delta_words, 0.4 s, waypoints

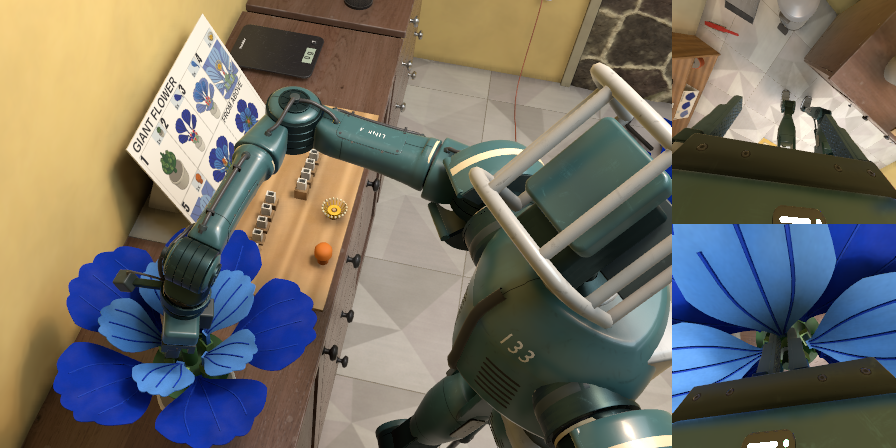R -200 1019 578, -24 97 -3, -9 1 100, 11. L 13 944 220, 0 100 0, -21 0 98, 110. Base. Camera 1242, 4 78 63, 100 -5 0

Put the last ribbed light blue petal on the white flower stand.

R down 9 tipleft 1 close 2 B500500500
